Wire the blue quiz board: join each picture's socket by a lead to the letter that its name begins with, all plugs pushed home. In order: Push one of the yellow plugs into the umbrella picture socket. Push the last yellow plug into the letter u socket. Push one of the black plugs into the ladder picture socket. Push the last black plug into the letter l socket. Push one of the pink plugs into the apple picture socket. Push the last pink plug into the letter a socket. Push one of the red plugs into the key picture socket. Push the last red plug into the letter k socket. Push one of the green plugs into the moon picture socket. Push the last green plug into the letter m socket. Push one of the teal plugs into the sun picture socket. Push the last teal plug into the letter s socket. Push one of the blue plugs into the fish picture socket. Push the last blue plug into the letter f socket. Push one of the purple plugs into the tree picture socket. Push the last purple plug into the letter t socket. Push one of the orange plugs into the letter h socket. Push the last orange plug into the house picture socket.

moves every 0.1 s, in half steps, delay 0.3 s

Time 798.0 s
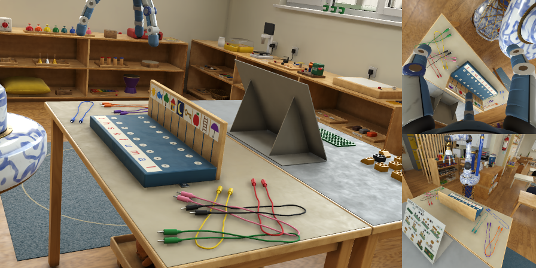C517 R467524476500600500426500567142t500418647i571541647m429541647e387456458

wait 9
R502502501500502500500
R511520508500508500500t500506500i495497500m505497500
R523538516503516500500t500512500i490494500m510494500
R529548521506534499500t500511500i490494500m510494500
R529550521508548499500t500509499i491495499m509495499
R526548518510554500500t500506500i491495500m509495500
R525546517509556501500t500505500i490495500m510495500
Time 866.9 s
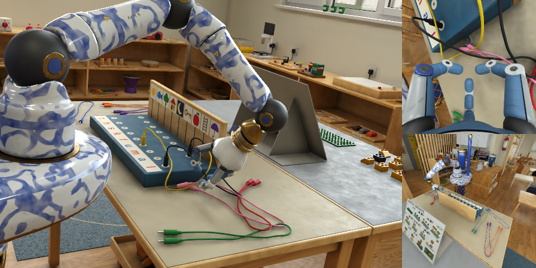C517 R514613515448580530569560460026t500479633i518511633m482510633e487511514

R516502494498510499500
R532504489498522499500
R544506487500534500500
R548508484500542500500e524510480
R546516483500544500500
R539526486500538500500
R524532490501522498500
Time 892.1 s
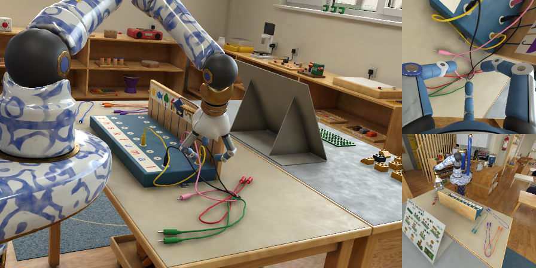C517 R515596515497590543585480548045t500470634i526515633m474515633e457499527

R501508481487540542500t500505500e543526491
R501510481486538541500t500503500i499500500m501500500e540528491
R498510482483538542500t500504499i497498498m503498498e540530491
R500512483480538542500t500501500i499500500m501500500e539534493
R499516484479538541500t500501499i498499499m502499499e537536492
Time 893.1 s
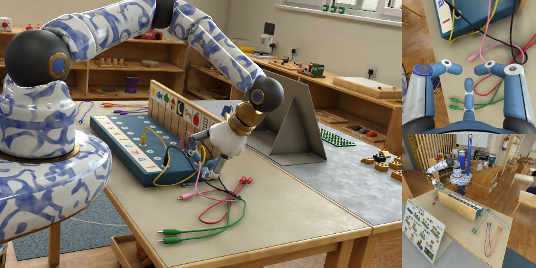C517 R513602506455583534579554472022t500479631i515509631m485509631e478512522

hold
R500500500500500500500
hold
R500500500
hold
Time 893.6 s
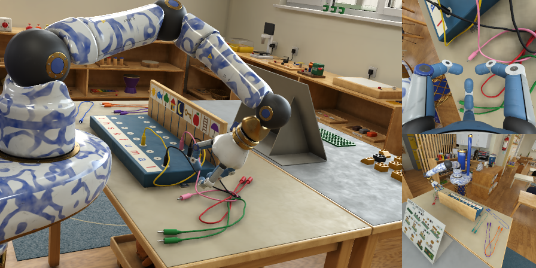C517 R513607505449580532567561458026t500479633i518510632m482510632e484519520

hold
R501506516500492497500
R502514528499480494500
R500512524497464490500
R500506514498452489500
R500504510498446489500e471512524
R500506510496444492500e467516526
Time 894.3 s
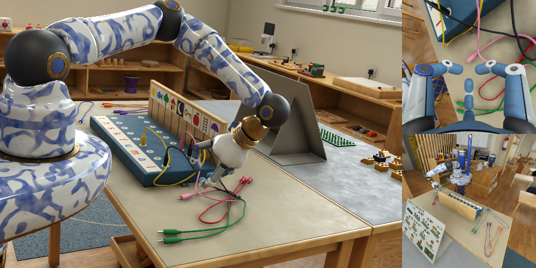C517 R514609508448581528571559462026t500479633i518511632m482510632e482519522

R499506509496444495500e476516520
R500504507498444499500e479514517
R501504508496444502500
R501504508495442504500
R501504508495442507500
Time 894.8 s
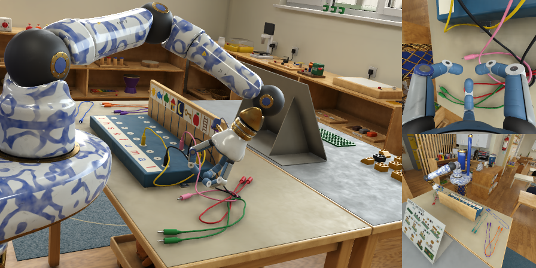C517 R514611510448585499585552501026t500479633i518511632m482510632e475522528

R502504511496446509500e484524513
R502508518496458509500e488528511
R501512523497470508500e493526507
R501508513498484503500e498512503
R501502506e499504502
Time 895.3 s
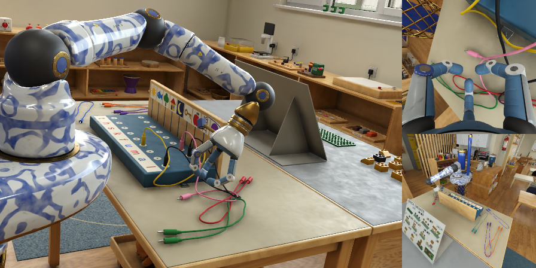C517 R514612512452582469570557543026t500479633i518511632m482510632e470527532

R500500500500500500500
hold
hold
R500498500
hold
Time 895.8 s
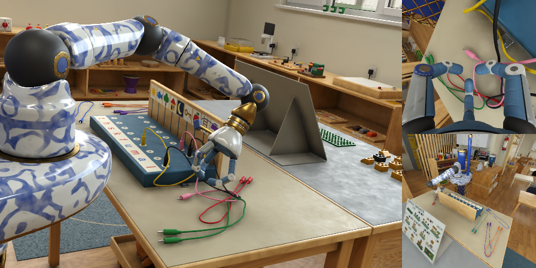C517 R514613515454580461561560551026t500479633i518511632m482510632e469531532

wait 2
R485508497
R473516493
R467520494
R470526494502500501500
R481530496
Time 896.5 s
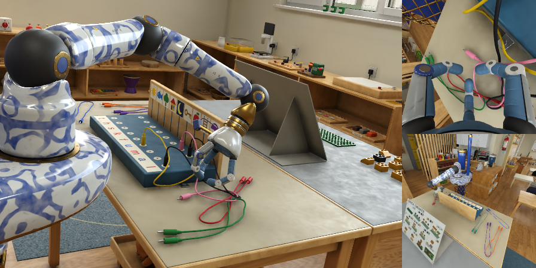C517 R513614514454580461562560551026t500479633i518511632m482510632e468530533

R494530498
R500526500
R500520500t500503500i498499500m502499500
R500512500t500505500i496498500m504498500
Rt500505500
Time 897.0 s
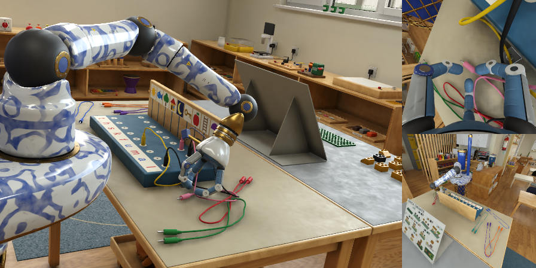C517 R507621513454580462561560551026t500479633i518511632m482510632e465532535

R498504499t500504500i496498500m504498500
R498506499t500504500i496498500m504499500
Rt500504500i496498500m504499500
Rt500504500i496498500m504499500
Rt500504500i496498500m505499500
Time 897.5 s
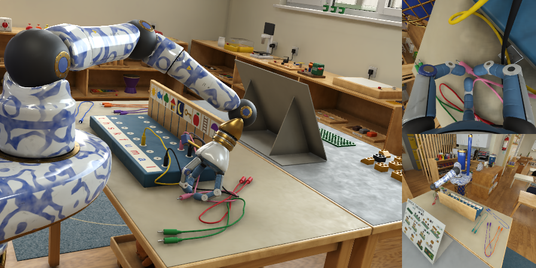C517 R507624513454580462562560551018t500484633i515509632m484508632e465534534

R497500500t500499500i496498500
R497496500t500499500i500501500m505499500
R498490499m505499500e493502503
R498480499
R500472500m502499500
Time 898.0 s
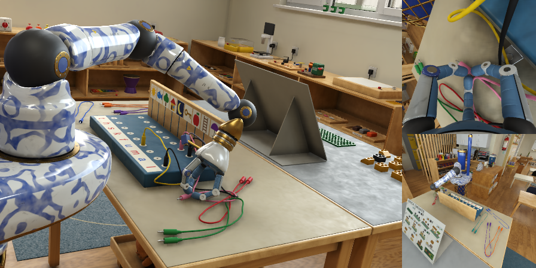C517 R507624513454580462562560551008t500489633i511506633m489505632e465534534

R500470500t500503498i495497497m503499497
R500472500t500505497i491495495m506497495
R500482500t500507496i489494493m508496493
hold
hold
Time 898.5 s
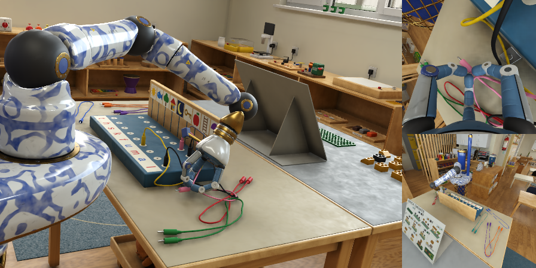C517 R507619513454580462561560552008t500488632i512507633m492504633e464531535

Ri490495493m509498495
R499496502t500503498
R494476508506498499500
R489454516513496499500i489495493
R484436523527492500500t500504498e471428497
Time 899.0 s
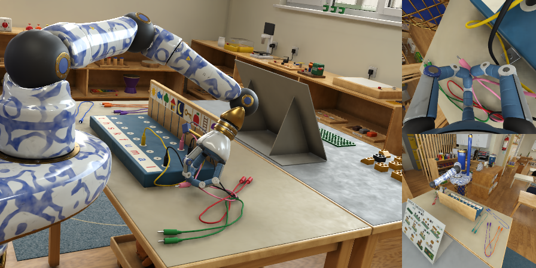C517 R507616513454580462561560551003t500492630i511505633m492502631e464530535

R483426527541486497500i489495492e465404488
R482426526548484494500m510498495e464398478
R480432525549484493500e465400470
R481438528548482490500e465406463
R479444529548480487500e465412459
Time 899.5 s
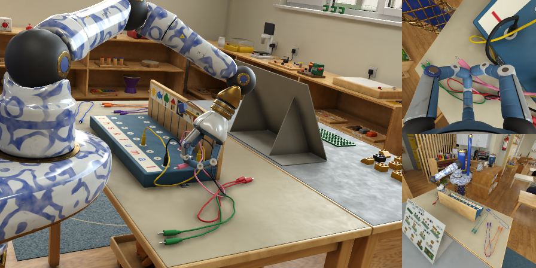C517 R504604519457587476558547566002t500493630i510505634m492501631e458514534

R476452534548480484500e463418455
R474460538546482483500e464426453
R471472541545482481500m510497494e464436453
R469484544545482478500t500504498e469446454
R474494538535486481500t500501502i498499501m502500501e478462465
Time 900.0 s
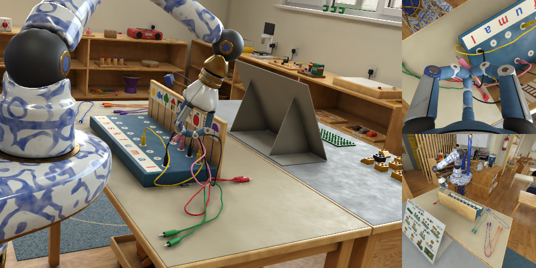C517 R499588528469594512547504588002t500493631i510505634m492501631e447488523

R487500518517492490500t500503502i497499501m503500501
hold
R500500500t500502499i496498498m504498498
Rt500502498i495497497m505497497
R500504497498502499500i496497497
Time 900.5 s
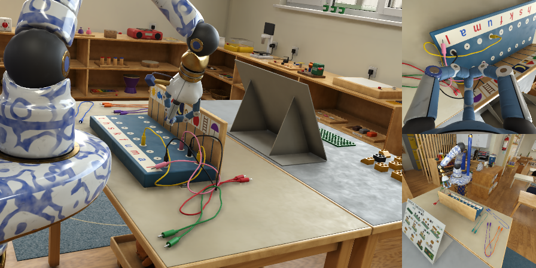C517 R492584538481590539532468589000t500493633i507504633m493503633e441477514

R498520489496508499500t500497499i501500498m500500498
R495534479488518499500t500490501i508504499m493505499
R495534479480534498500t500486501i511506499m489507499
R493526485473546496500t500489500i510506500e445516523
R492522487471550492500e434522525
